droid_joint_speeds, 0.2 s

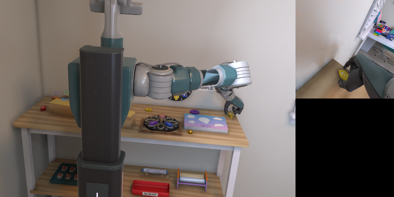R joints 95 63 -123 69 -123 47 -68, 626 -552 21, 33 10 -94, 25 -97 -1, 23, tips 15 20 124, 16 73 126, 6 44 74, -10 40 66, -22 39 59. Torso joints 636. Base. Camera -934 -203 639, 94 7 -34, 9 -99 5

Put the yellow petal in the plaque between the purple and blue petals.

[-0.05, -0.01, 0.00, -0.01, -0.03, -0.04, 0.04, 0.76, 0.000, 0.000, 0.000, 0.000, 0.000, 0.000, 0.000, 0.000, 0.000, 0.000, 0.000, 0.000, 0.000, 0.000, 0.000, 0.000, 0.000, 0.000, 0.00]
